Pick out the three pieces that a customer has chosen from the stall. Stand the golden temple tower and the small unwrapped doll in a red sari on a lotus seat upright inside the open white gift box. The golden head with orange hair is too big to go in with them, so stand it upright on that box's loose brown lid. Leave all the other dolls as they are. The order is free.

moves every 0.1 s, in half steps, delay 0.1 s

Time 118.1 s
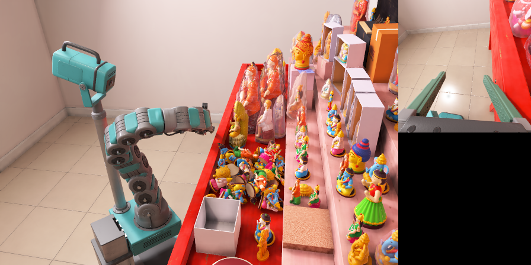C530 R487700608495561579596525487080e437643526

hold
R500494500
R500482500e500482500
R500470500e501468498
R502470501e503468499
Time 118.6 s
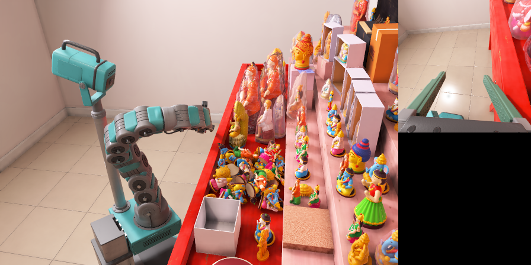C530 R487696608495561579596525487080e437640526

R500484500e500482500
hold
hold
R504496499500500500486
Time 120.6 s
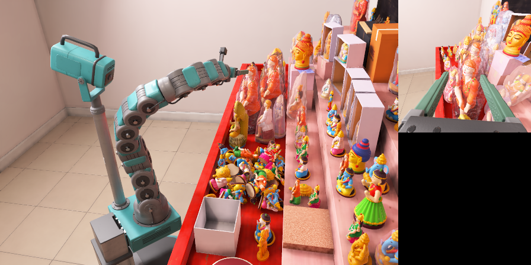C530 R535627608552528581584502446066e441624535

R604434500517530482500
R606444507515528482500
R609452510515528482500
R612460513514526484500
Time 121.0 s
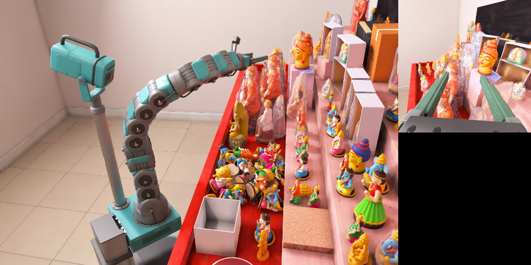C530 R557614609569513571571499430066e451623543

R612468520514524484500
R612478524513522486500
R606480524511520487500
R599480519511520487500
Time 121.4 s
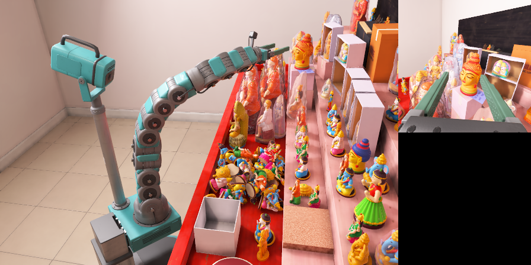C530 R581607614580500560560499420066e466625554

R575488515508516488500
R550490509507510492500
R523494502504506495500
R508498501
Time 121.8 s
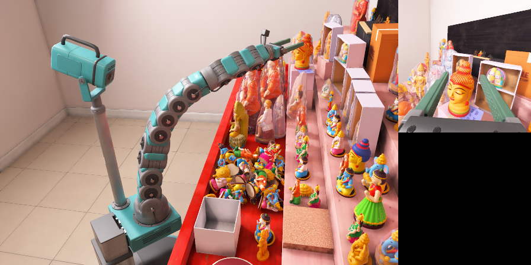C530 R596605617585493551552500414066e480630565

hold
hold
hold
hold
R499498496
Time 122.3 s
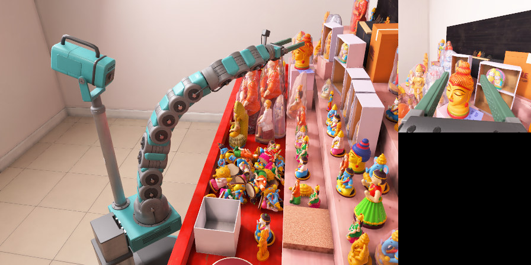C530 R596605618586492551551500414066e480630565

R500498494
hold
R499498497
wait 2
R514500507
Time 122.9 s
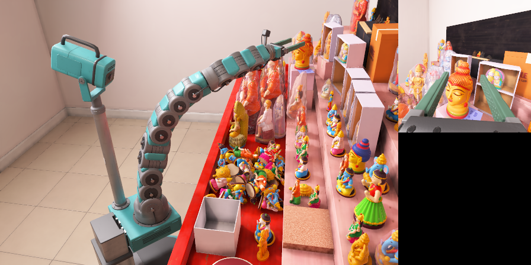C530 R596605617586492551551500414066e480630565

R530500519502498501500
R542500525
R541496523
R537496521
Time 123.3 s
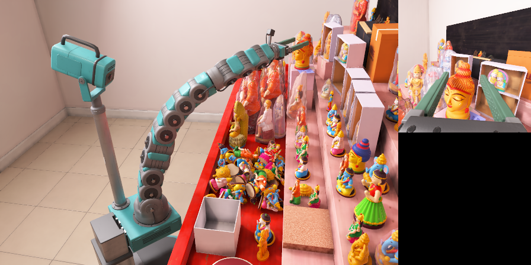C530 R602605621585492551552501414066e487633568

R531494519
R526492515
R523498514
R513496506
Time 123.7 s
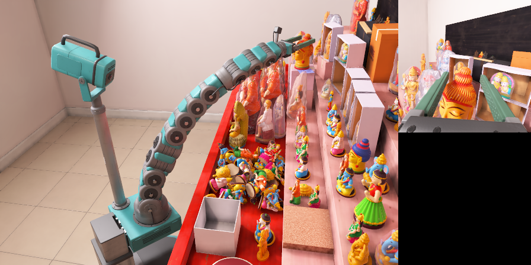C530 R610605625585493552552501414066e498638573

hold
R498498499
R498498499500498500460
R500498500500498500460
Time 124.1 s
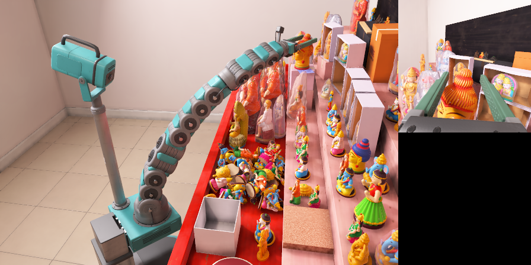C530 R611605626585492552552501414066e500639573

R501498498500500500460
hold
R497496497501500498460
R497498497501500498460
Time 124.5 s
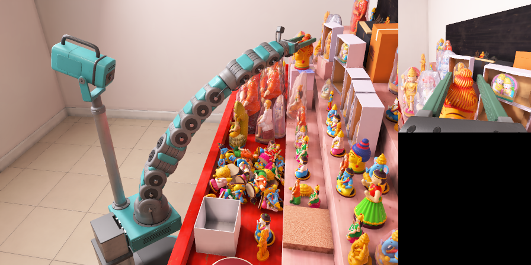C530 R611605627585492552552500415047e501640573

R498500499500500500462
hold
R499496497
R494482492501500498500
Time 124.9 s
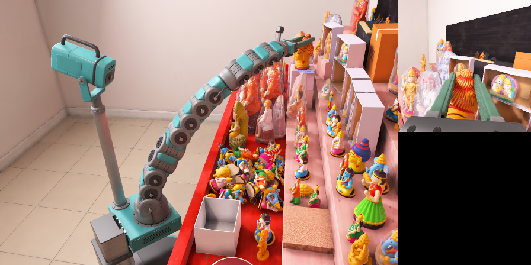C530 R611605627585492552552500415037e501640573

R491466484501500496500
R485458476505500493500
R486462472507500492500
R489478482505500493500
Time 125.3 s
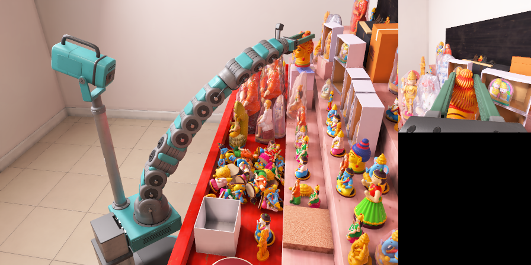C530 R610599623585488552552500415037e500638571

hold
hold
hold
hold
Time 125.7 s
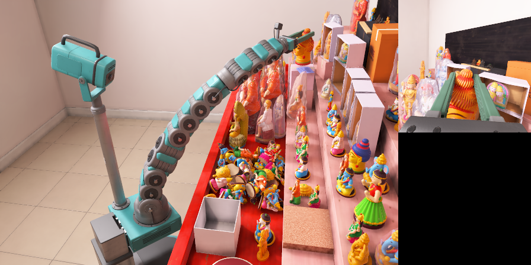C530 R609597622584486552552500415037e499638570

hold
R496496499
R496496501
R496496501
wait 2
R492488480500504500500
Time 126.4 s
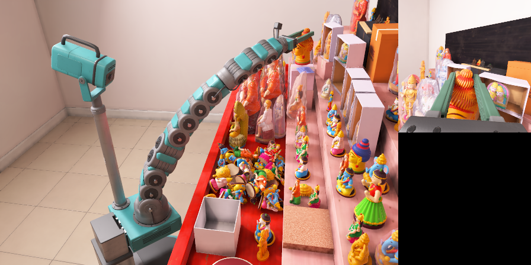C530 R609597622584486552552500415037e499638570

R485478457500508500500
R478468429502512501500
R474468409502518501500
R470472397501520503500
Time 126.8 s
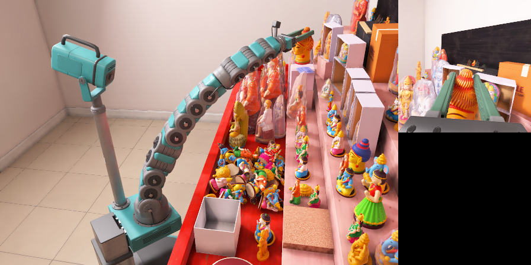C530 R606593614587486547548500412037e494634567

R468478391499520502500
R467486387500522500500
R471498388502522501500
R470506390501522503500
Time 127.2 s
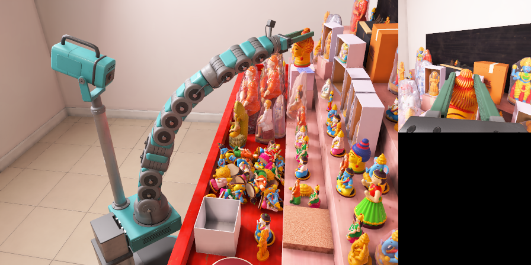C530 R600589590593487534534501406037e481628559

R470516390499522502500
R471522388499522502500
R471522388502522501500
R473526389501524503500
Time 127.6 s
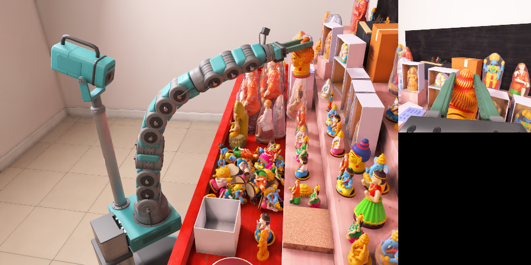C530 R594593566597487519519501402037e469625551

R470524390501524503500
R470526390500522500500
R470524390500522500500
R471526388502522501500
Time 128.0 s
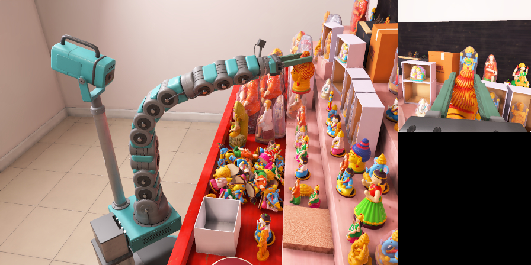C530 R588599543599488502503501400037e459624545

R471524388501522503500
R471528388501522503500
R470526390500522500500
R468524390500524500500
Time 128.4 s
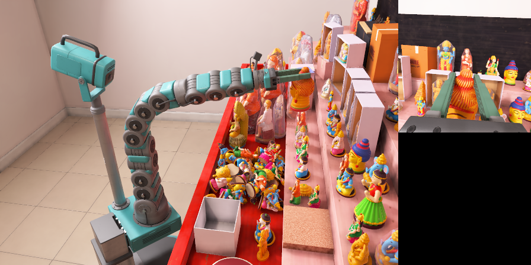C530 R581605518599489487487501401037e454625539

R469522388502524501500
R468526390502522501500
R468526390500522500500
R468524390499522502500
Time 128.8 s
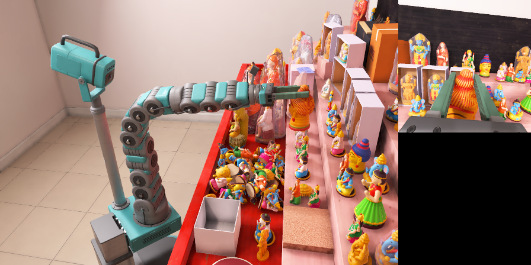C530 R575611495595489471471501404037e450627533

R468524390502524501500
R468524390500524500500
R468524390500522500500
R466524389500522500500
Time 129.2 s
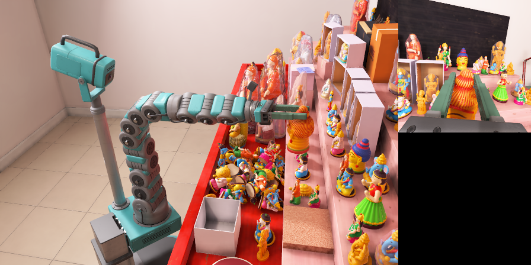C530 R568617471589490456456501410037e450629527

R468528391502524501500
R470542397502524501500
R472554404499524502500
R474566417501524503500e528520486
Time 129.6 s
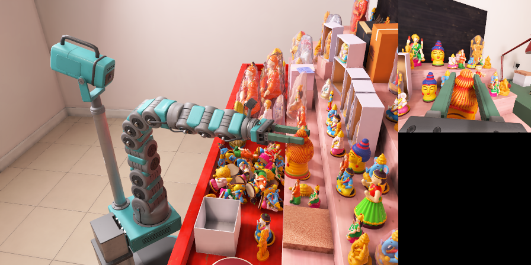C530 R561624448581491442442501418037e452631520

R477570433501522503500e533520497
R486562455501518503500e528518497
R490540473500512500500e522512499
R495520490500506500500e514506503
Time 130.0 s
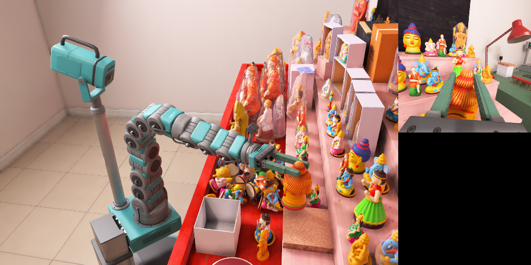C530 R557639433572492431431500428037e457636517

hold
R500500500
hold
hold
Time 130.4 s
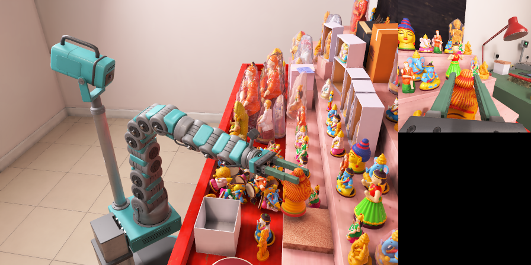C530 R556641431570492429429500430037e459637517

hold
R501498503
R502498505
hold
R499496502
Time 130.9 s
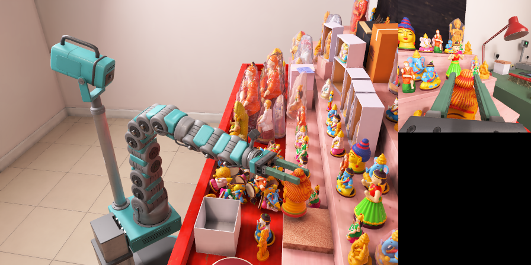C530 R557642431570492429429500430037e459637517

hold
hold
R508500494
R519504483
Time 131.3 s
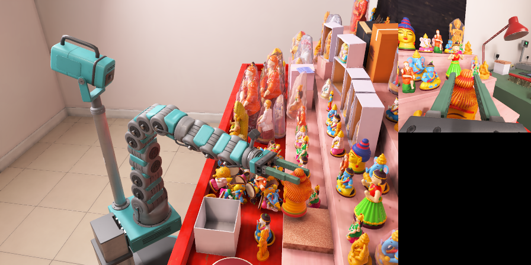C530 R557642431570492429429500430037e459637517

R526510475
R526510473
R519508481
R510512491
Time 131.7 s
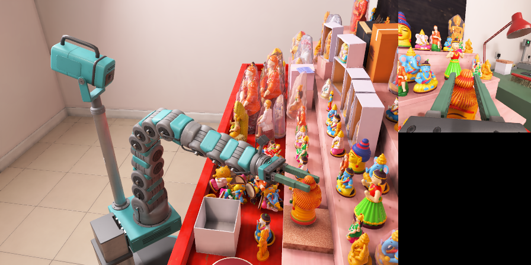C530 R563645425570492429429500430037e465640511

R503516497
R502514501500500500523
hold
R499500502
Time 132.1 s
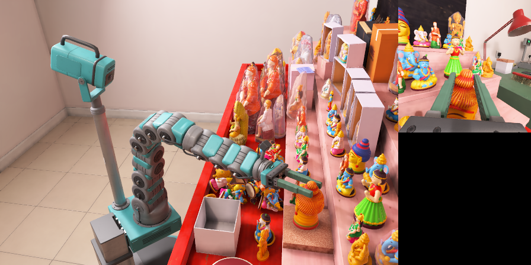C530 R564648425570492429429500430037e465641509

hold
hold
hold
hold
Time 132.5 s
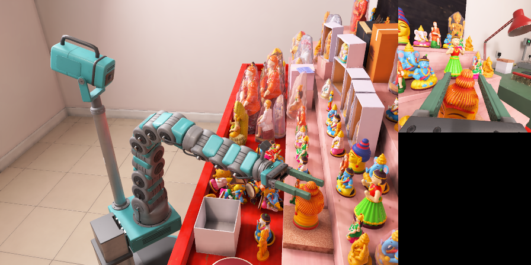C530 R564648425570492429429500430060e465642509

hold
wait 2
R484498516
R470498532
R454492548e461480546
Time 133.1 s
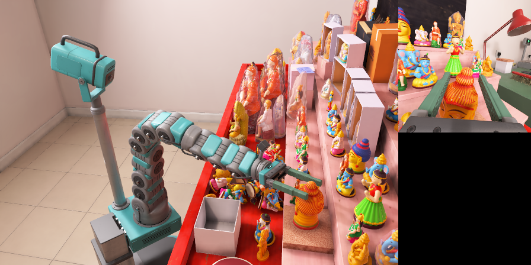C530 R560648428570492429429500430060e462641511

R444484557500504500469e459474564
R443458554496514501500e477472585
R451436549493522502500e505472608
R477444555489528507500e544486623
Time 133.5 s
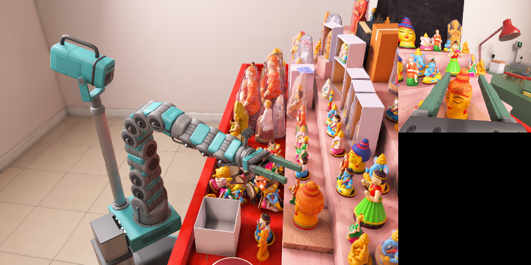C530 R550642438565490425424498435054e456636523

R509464567484528509500e565504611
R549482568484518509500e567514574
R572486561485508507500
R581474560486502504500
